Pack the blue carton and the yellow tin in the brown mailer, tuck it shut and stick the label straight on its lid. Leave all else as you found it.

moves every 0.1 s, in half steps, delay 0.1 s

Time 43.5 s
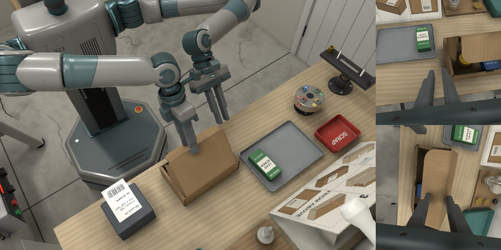C557 R498709357521593469553463424037e400634368 L527722388528580447418491444017e548682497

L584494393514508540500
L579498385513508537500
L573502382513506535483
L561506381511506533500
L549508380511504531500
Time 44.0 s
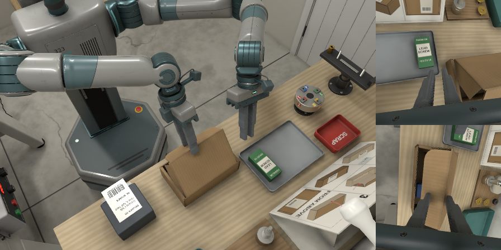C557 R499709357521593469553463424037e400634368 L544721370501589455419474447009e547681482

L515520381510504527500
L475534383508504523500
L432546389506504517500
L403554399505502513500
L388554413503502508500
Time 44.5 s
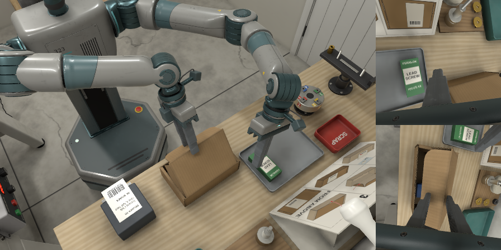C557 R499709357521593469553463424037e400634368 L546725347482590462424462447000e539682454

L382552427503500506500
L393544458
L412530492502500502500
L433516524e514508525
L452506540e520502540
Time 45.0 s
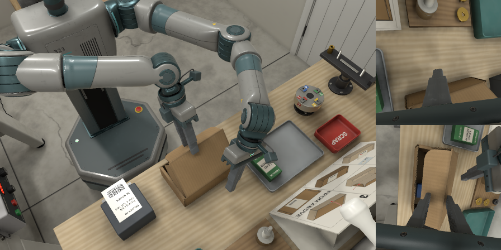C557 R498709357521593470553463424037e400634368 L526735334478591464425460447000e533687442

R496508500496500498500 L464502537
R496516500494498495500
R494530501492498495500
R491540505491498493500
R487546509489500491500
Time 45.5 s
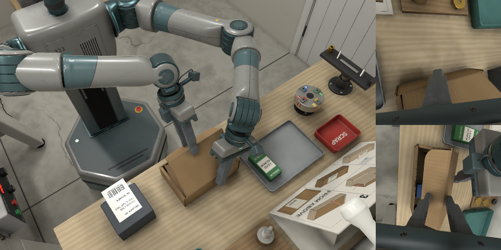C557 R498711357523592468553460425037e399634368 L520735339478590464425460447000e537687448

R485548513489500491500
R487548513489500491500 L494500503
R489546511489500493500
R489544507491500493500e511500511
R491542505
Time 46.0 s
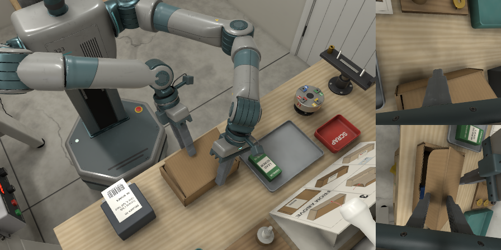C557 R496719359528588461551452429038e398632368 L520735340477590464425460447000e537687448

R489534509502502502500
R484522517515502509505
R482516520523502516503
R482514518528500519511
R487520515528500519500
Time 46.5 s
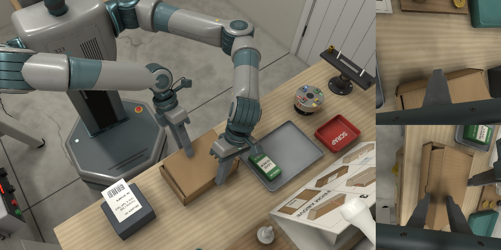C557 R494725362526589463552455427037e399633368 L519736340477590464425460447000e537687448

R489526511526500519519
R491532509521500514500
R493532505
R496532504
R496528502
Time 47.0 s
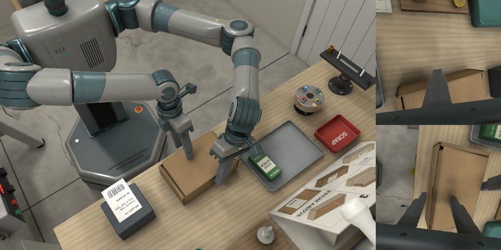C557 R493730364516596478556473422056e401641364 L519736340477590464425460447000e537687448

R498520502
hold
hold
hold
R496498500 L498494502
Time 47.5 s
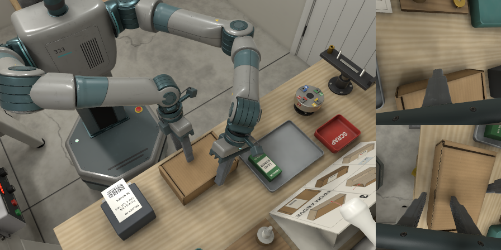C557 R493733364516596478556473422057e402643363 L519736340477590464425460447000e537687448

R492480501500500500500 L504476500
R486456501498500500500 L512454499
R468424497494500495500 L520428506
R449408491489500493486e440432502 L524414518
R422422477483500486500e412422496 L529422537
R399448462477500484500 L527440555500500500500
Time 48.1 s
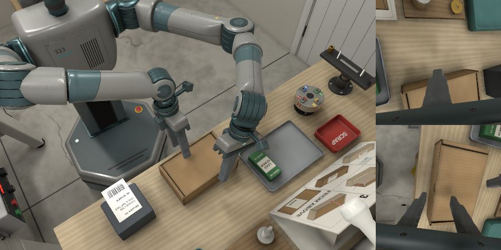C557 R489725364517596476556471422043e397637363 L522727340477590464425460447000e536683448

R384474453476500482500 L528456567
R376488448474500481500 L526466571
R372494448474498479500 L524470569
R370496448472498479500 L518474562
R370496448472498479500e385470483 L512482543
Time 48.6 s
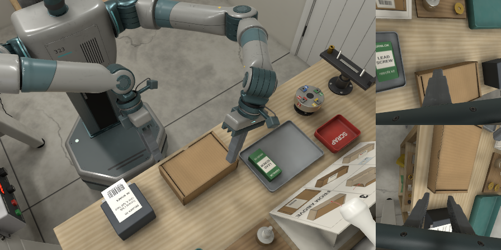C557 R469719355528587461551451429042e375623361 L528718352477590464425460447000e540679459

R370496448472500479500e387482481
R374496450474500481500e388496475
R380496453476500482500e386524457
R397496460477500484500e395544444
R419496468481500486500
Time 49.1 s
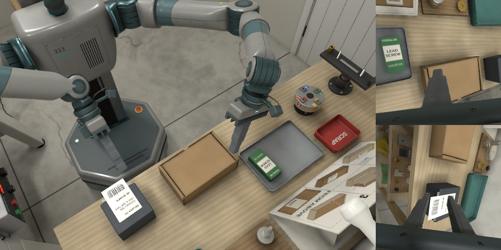C557 R446718346539575447544434439042e351620357 L530716357477590464425460447000e542679463

R448496481
hold
hold
hold
hold
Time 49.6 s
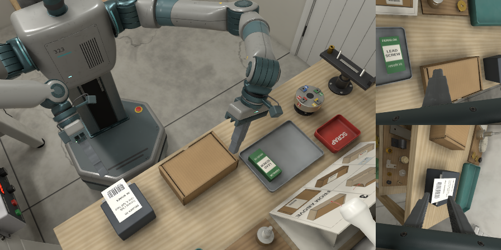C557 R434717341545567440539425446042e340625351 L530716357477590464425460447000e542679463

hold
hold
hold
R498498500
hold
R498500498
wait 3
